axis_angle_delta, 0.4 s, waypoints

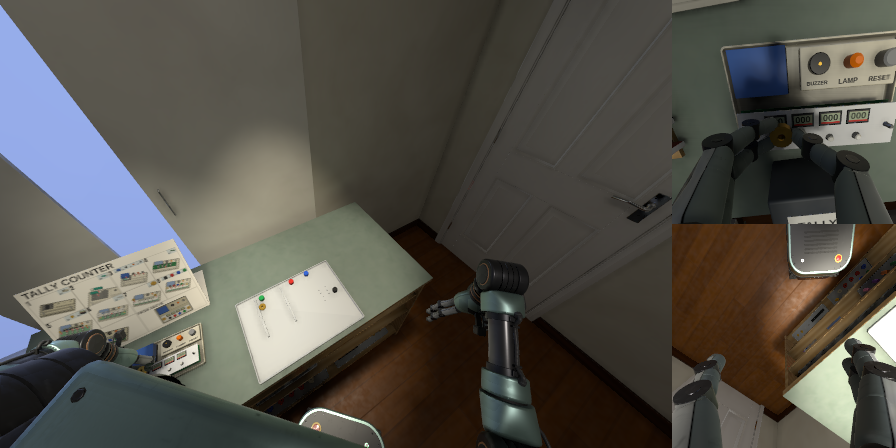R 452 -258 1014, 0 0 -100, 0 100 0, 126, tips 0 -75 146, 12 74 147, -12 74 147. L 142 644 850, 1 0 -100, 55 -83 0, 15, tips 0 16 145, 12 -15 146, -12 -17 146. Base. Head 14 46. Camera 130 21 1664, 68 16 -72, 23 -97 0

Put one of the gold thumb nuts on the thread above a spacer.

right position: 0.0 0.0 0.0
left position: -3.5 3.1 -0.1; rotation: -0.01 0.00 1.00 34.8; gripper: 0.1; thumb: 0.0 -1.2 -0.5; index: 0.0 0.8 -0.3; middle: 0.0 1.0 -0.3
base: 0.0 0.0 0.0
